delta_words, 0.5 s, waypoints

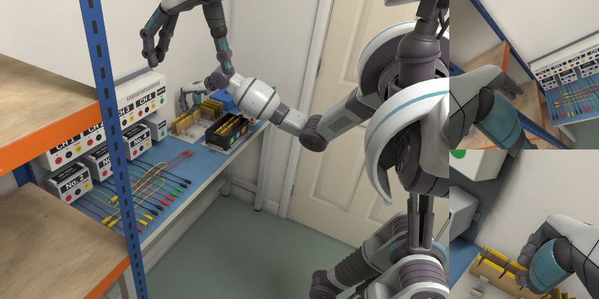R -133 742 1350, -18 98 11, -83 -21 51, 12, tips 21 42 153, 30 74 154, 6 74 155. L -53 234 617, 0 100 0, 96 0 -28, 119, tips 21 14 152, 30 -130 154, 6 -130 154. Base. Camera 1651, 2 58 81, 100 -4 0

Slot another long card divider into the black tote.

R left 1 down 34 close 8t500504500i500496500m500495500 L right 0t500500500m500500500 B500500500
